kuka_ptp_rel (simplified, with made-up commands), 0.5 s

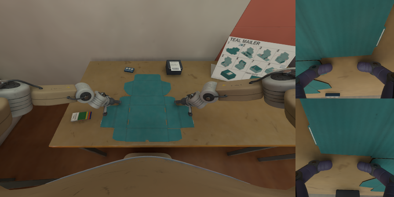R joints 76 27 -123 83 -31 -33 50, 495 -246 2, 50 0 -87, 1 100 0, 44, tips 0 -30 130, 0 30 131. L joints 68 31 -108 82 -34 -37 39, 496 246 1, 50 0 -87, 1 100 0, 44, tips 0 30 130, 0 -30 130. Torso joints 553. Base. Head 0 55. Camera 91 0 632, 57 0 -82, 0 -100 0

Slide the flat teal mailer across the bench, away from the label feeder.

R: PTP_REL {A1 -0.21, A2 0.70, A3 -0.21, A4 1.59, A5 0.31, A6 -1.24, A7 0.14}
R: GRIP(44.1)
L: PTP_REL {A1 -0.53, A2 1.01, A3 -0.37, A4 2.01, A5 1.48, A6 -1.30, A7 -0.10}
L: GRIP(44.2)
L: SET_index({index_x 0.0, index_y -1.0, index_z 0.2})
